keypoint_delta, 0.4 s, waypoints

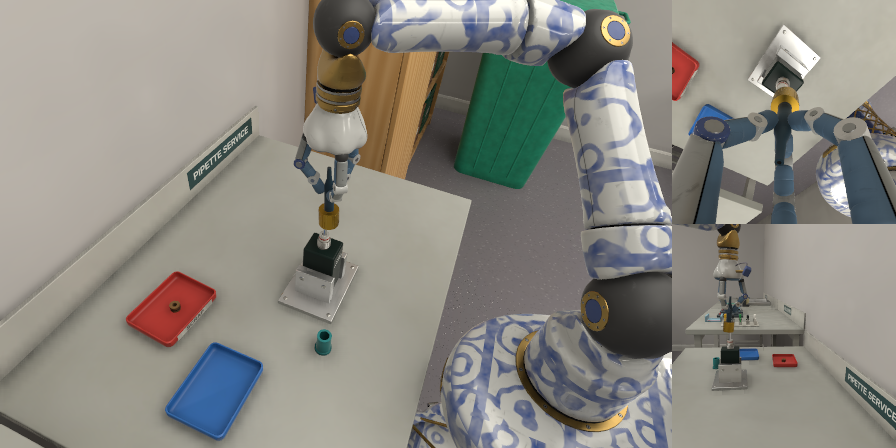R 27 426 529, 1 100 1, 97 0 -25, 11, tips 0 -15 144, 11 6 144, -11 6 144. Base. Camera 1433, 6 69 72, 100 -9 0

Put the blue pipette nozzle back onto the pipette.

R500510500510500497489500502t500507497i489495494m511494494 B500500500
